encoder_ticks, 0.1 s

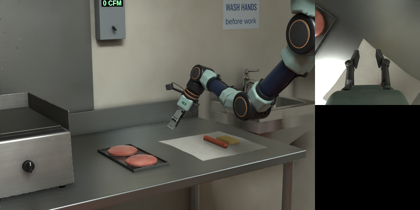R joints 7 41 68 20 -86 -38, 651 0 73, 42 29 -86, 56 -83 0, 46. Torso joints 312. Base. Camera -846 1092 521, 81 -55 -20, -56 -83 -1
2126,2512,2826,2271,1075,1613,46,312,0,0,2048

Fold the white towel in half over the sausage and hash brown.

2106,2564,2728,2289,1103,1558,46,312,0,0,2048
